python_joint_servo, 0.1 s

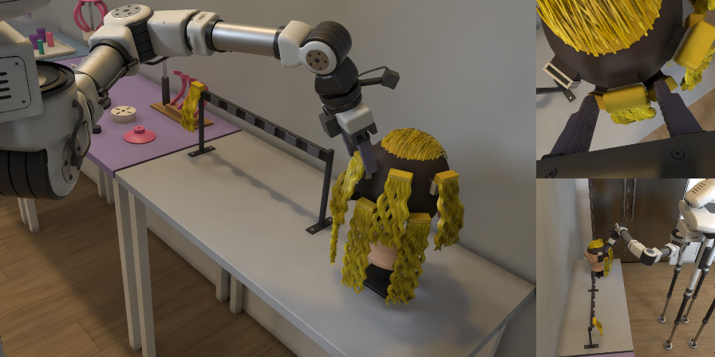R joints -48 100 81 114 96 77 -48, 764 -112 308, 40 -15 -91, -36 -93 0, 59. Torso joints 688. Base. Camera 92 -644 739, 56 66 -50, 78 -62 6
arm.servo_j([-0.833, 1.741, 1.409, 1.981, 1.669, 1.347, -0.830])
arm.gripper.move(0.059)
torso.move(0.688)
base.move(0.000, 0.000, 0.000)

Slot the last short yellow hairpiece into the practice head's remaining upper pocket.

arm.servo_j([-0.873, 1.763, 1.363, 1.996, 1.624, 1.372, -0.817])
